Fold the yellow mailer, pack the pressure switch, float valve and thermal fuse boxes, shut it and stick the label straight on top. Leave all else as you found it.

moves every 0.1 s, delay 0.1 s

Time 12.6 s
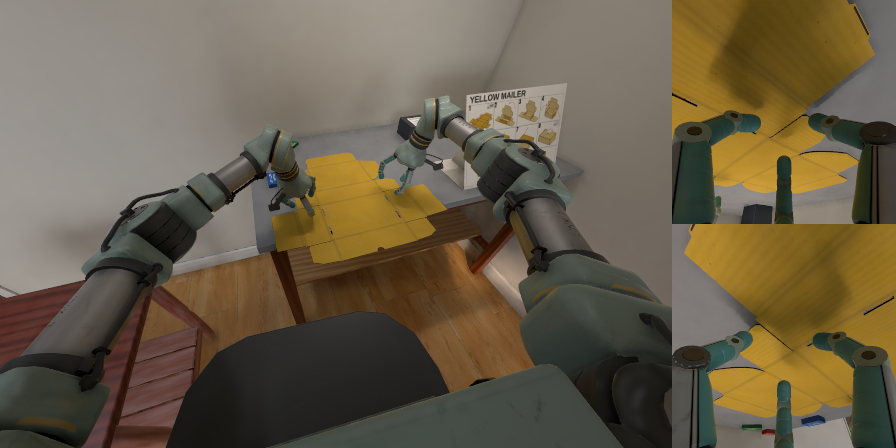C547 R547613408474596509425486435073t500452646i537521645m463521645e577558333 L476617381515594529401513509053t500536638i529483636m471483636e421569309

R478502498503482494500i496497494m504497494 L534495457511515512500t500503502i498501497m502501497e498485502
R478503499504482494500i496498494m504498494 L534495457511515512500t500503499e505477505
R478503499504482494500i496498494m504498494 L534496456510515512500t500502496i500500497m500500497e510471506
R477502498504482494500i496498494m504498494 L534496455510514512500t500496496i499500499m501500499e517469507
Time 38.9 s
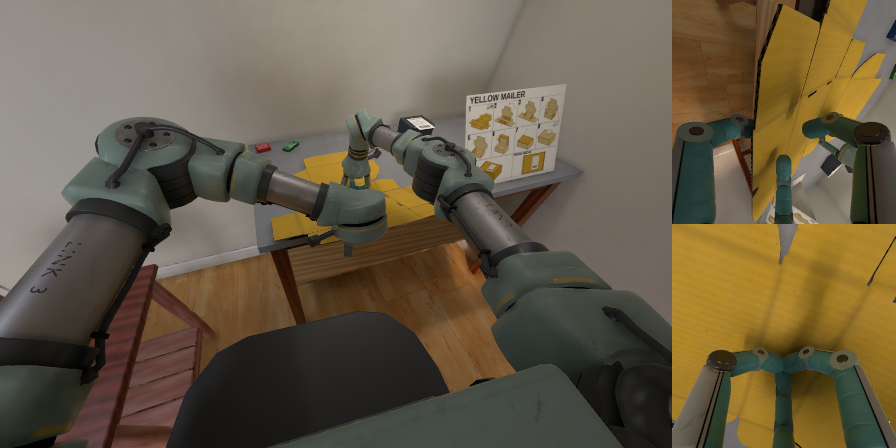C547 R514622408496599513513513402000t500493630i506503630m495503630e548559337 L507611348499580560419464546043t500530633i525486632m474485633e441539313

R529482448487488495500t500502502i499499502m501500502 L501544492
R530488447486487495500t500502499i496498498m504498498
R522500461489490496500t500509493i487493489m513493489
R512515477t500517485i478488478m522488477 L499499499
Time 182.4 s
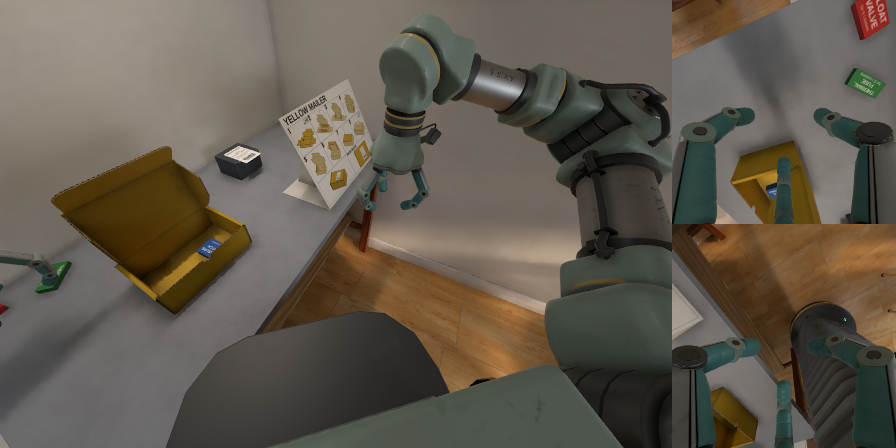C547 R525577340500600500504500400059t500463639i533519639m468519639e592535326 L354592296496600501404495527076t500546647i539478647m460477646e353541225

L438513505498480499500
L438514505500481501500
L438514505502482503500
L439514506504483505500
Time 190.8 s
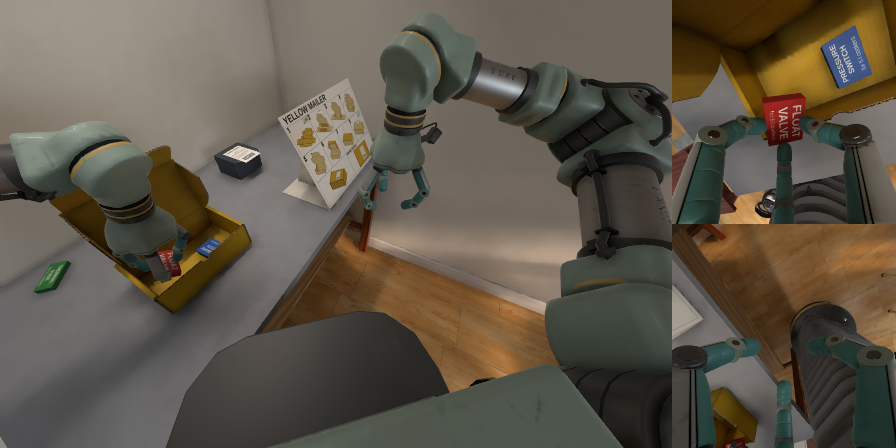C547 R525576340500600500505500400059t500463639i533519639m468519639e591534326 L412597315480598497547512588035t500527646i523483645m482490644e370528272

L485502520502522493500
L485508517502520494500
L487516513502516495500
L492529507
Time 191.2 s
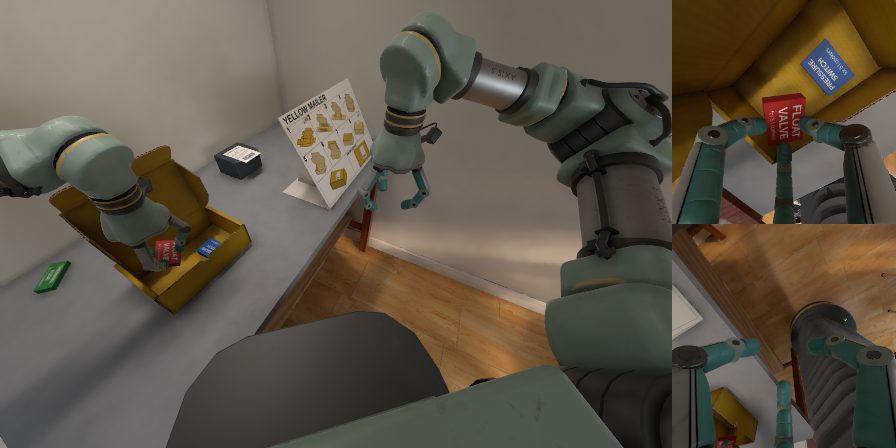C547 R525576340500600500505500400059t500463639i533519639m468519639e592534326 L407598322488599503569506573035t500527646i523483645m482490644e367530268

L497539503501504499500
L500543500
L501539500
L501531499
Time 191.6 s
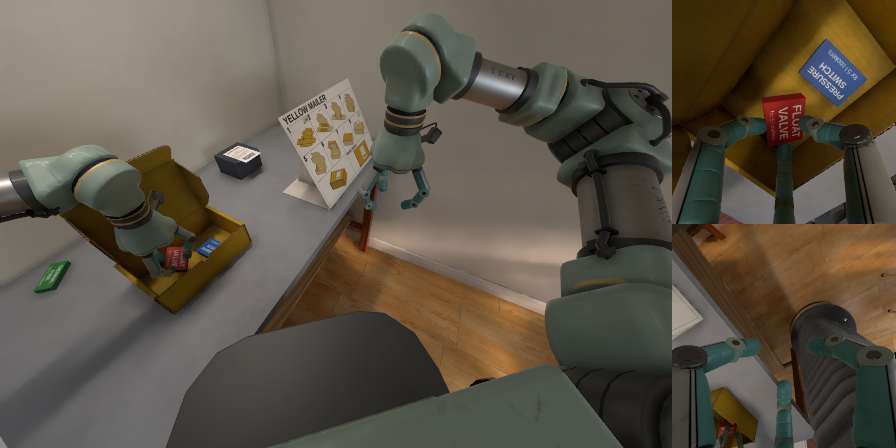C547 R525576340500600500504500400059t500463639i533519639m468519639e592534326 L405610324491599505575504567035t500527646i523483645m482490644e366538269

L501522499
L500513498t500493497i493508497m503501498
Lt500502500i502503501m491495503
L500505498t500509501i506500501m485492504
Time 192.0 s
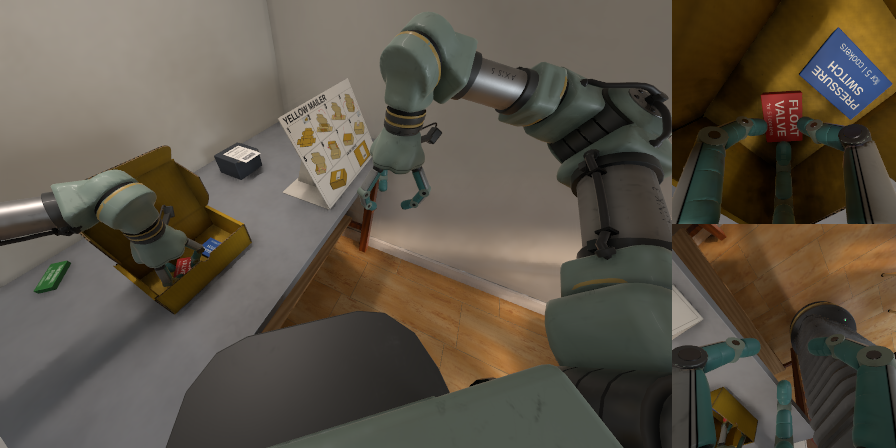C547 R525576340500600500504500400059t500463639i533519639m468519639e591535326 L405619325491599506575503567031t500525645i522482645m485491643e365543270

Lt500510502i508500501
Lt500512502i508500501
Lt500507501i507501501
Lt500501500i503501501
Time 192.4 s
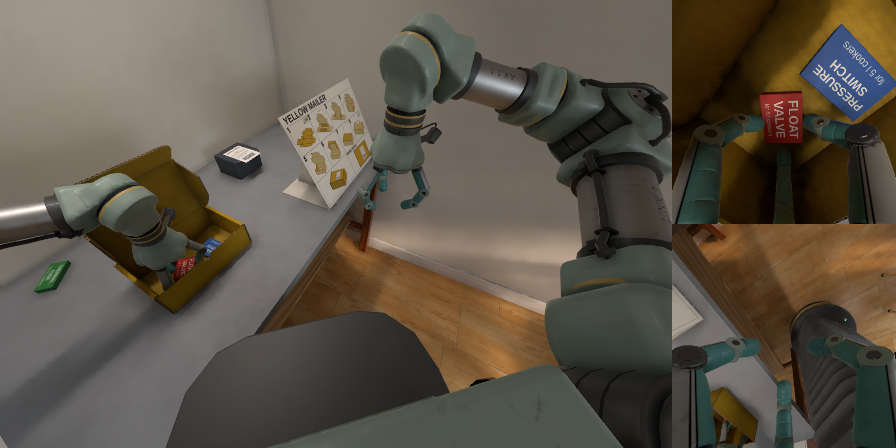C547 R525576340500600500504500400059t500463639i533519639m468519639e592535326 L405620324491599505575503567052t500534646i529482646m472484646e366543270

Lt500498500i500501500
Li498500500
hold
hold
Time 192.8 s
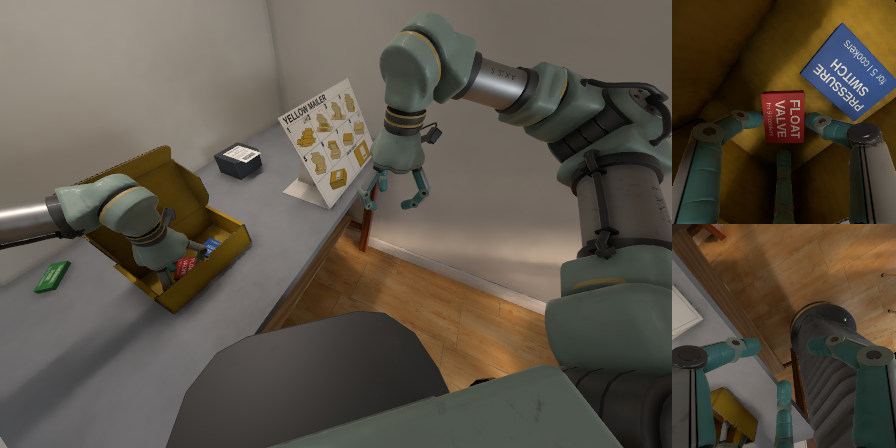C547 R525576340500600500505500400059t500463639i533519639m468519639e592534326 L405620324491599505575503567053t500535646i530483647m471483647e366543270

hold
hold
L500498499
L499498498
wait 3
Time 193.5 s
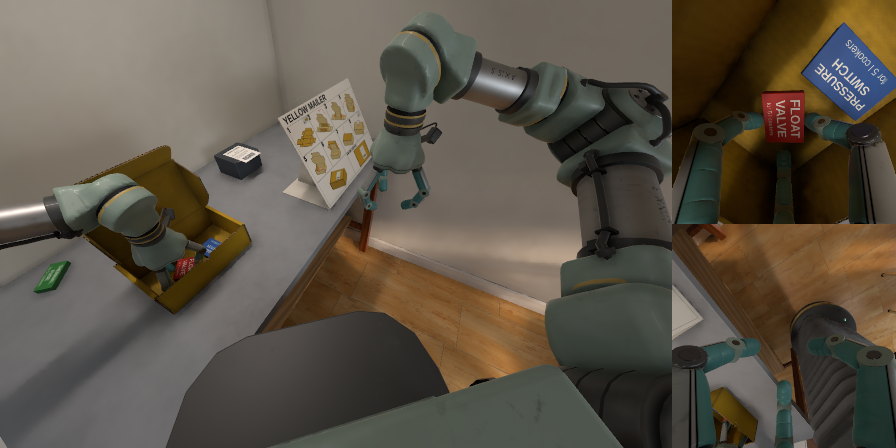C547 R525576340500600500505500400059t500463639i533519639m468519639e592534326 L405620324491599505575503567053t500535646i530483647m471483647e365543270

hold
L501485499
L501470499e502483499
L501458500e502475497
L500456499
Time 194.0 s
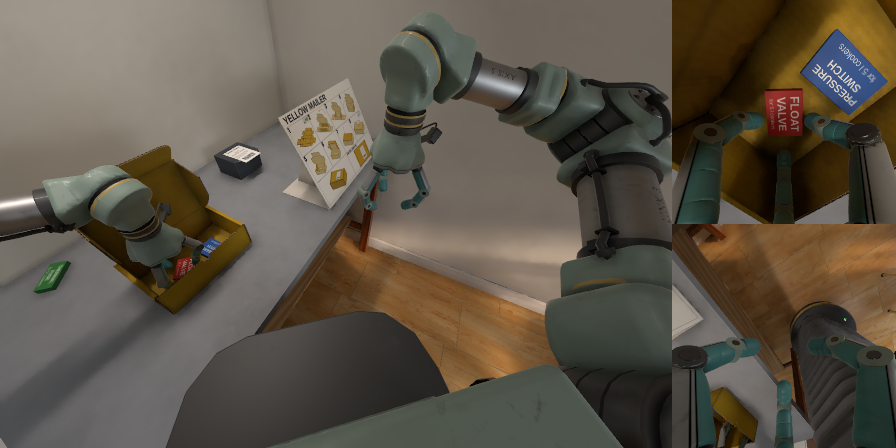C547 R525576340500600500504500400059t500463639i533519639m468519639e592534326 L405613324491599505574503567053t500535646i530483647m471483647e366539268

L500456499
L500458499
L501470499
hold
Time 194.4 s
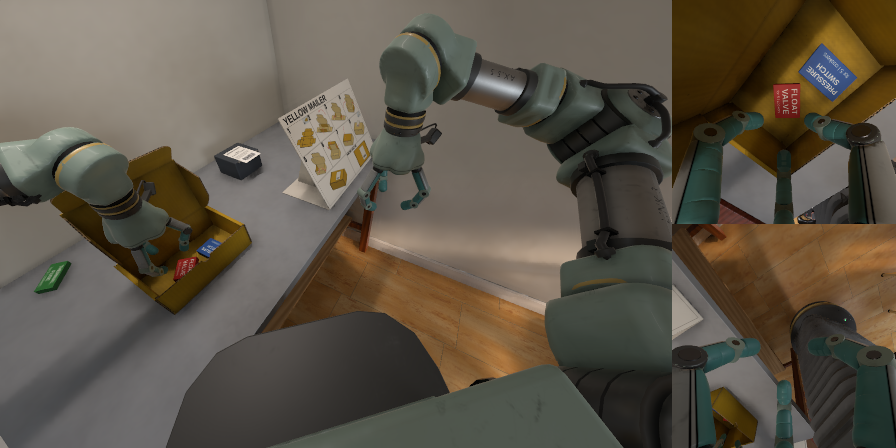C547 R525577340500600500505500400059t500463639i533519639m468519639e592535326 L405599324491599505575503567053t500535646i530483647m471483647e366531266

L501496499
hold
hold
L508497490501493501500t500508500i507496500m492495500
L516495480503485503500t500511500i509494500m490494500
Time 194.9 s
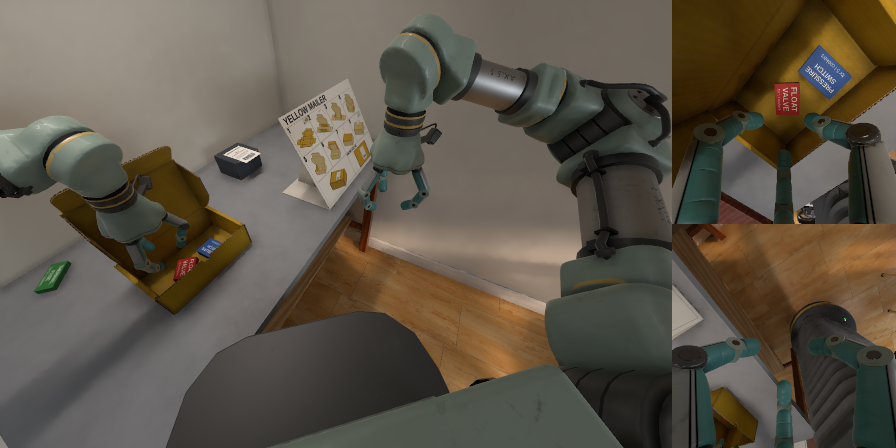C547 R525577340500600500504500400059t500463639i533519639m468519639e592535326 L405598324491599505574503567053t500535646i530483647m471483647e366531266

L521493473504479504500
L519493471504477504500i505497500
L513494471504477503500
L506494470504477502500
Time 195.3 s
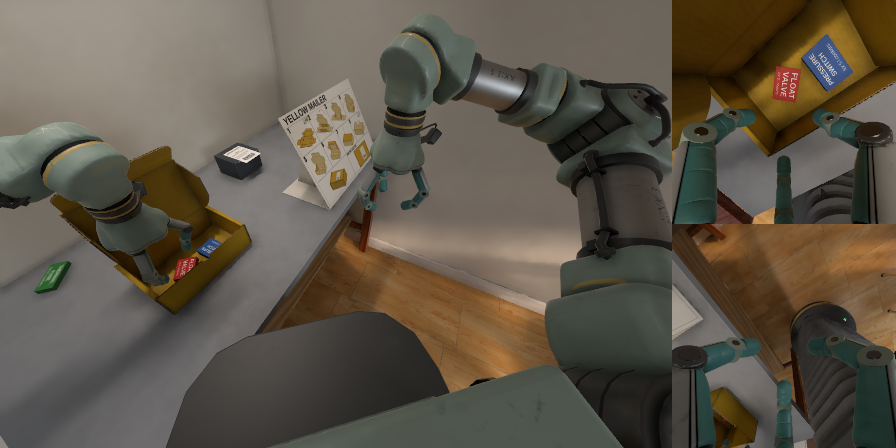C547 R525576340500600500505500400059t500463639i533519639m468519639e591535326 L411597315485599507556503583074t500545646i539477647m461478647e366530266

L498494469504478501500
L492494468504478501500
L486494468504478500500
L482495470504477499500
